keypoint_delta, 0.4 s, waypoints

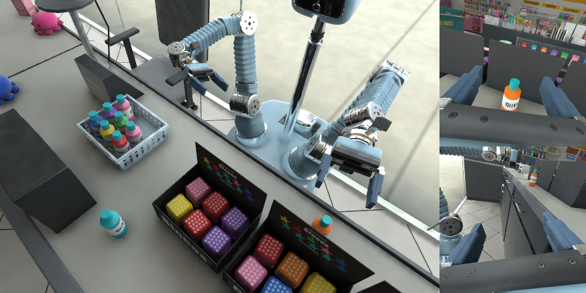R -19 604 721, 62 7 -78, -71 -36 -60, 94. L 262 496 269, -46 3 -89, -89 0 46, 94. Camera 1561, 0 79 61, 100 0 0

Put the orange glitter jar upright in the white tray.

R500500500 L493502504502509499502509501
